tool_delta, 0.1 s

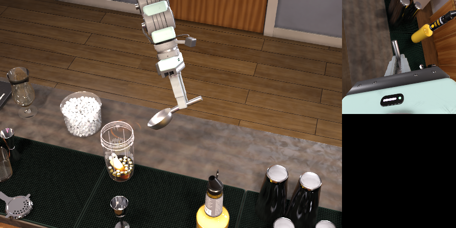R 25 1101 1172, 27 82 -51, -22 -46 -86, 14. Base. Camera 1361, -1 70 72, 100 1 0

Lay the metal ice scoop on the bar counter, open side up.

R508465535504488487486 B500500500
